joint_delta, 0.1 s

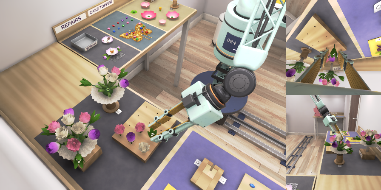R joints -14 51 96 97 -37 -52, 1007 39 99, 51 -48 -71, 68 73 -1, 43. Torso joints 150. Camera 1332 248 778, -49 -41 -77, -64 77 -1

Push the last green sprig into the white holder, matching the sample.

R504504499487507509473
